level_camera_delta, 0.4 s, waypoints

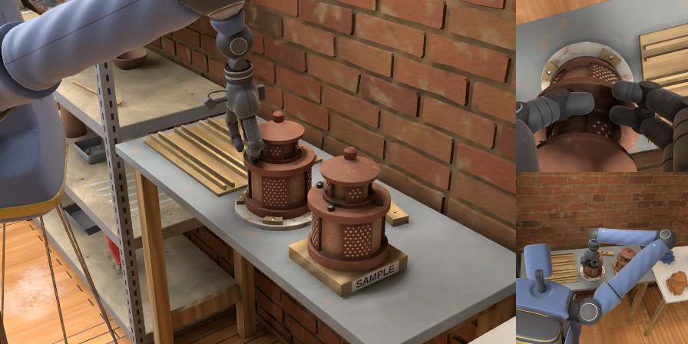R -40 682 1456, 7 99 8, -30 -5 95, 17, tips 0 -20 156, 15 19 160, -15 20 160. Base. Camera 826, -1 45 89, 100 3 0

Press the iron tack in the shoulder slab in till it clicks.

R500519501502500501503t500498505i500500500m500500500 B500500500
